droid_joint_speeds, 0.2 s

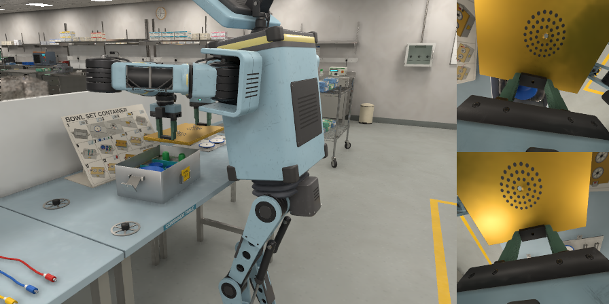R joints 110 37 -105 117 93 -79 -19, 381 -142 201, 0 0 -100, 99 13 0, 50. L joints 104 40 -98 125 89 -84 3, 343 139 202, 0 0 -100, -99 -13 0, 50. Torso joints 507. Base. Camera -531 1078 510, 51 -81 -28, -84 -54 1

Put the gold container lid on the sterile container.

[0.00, 0.01, 0.00, 0.01, 0.00, 0.00, 0.00, 0.64, 0.00, -0.01, 0.00, 0.01, 0.00, 0.00, 0.01, 0.64, 0.000, 0.032, 0.129, 0.13]
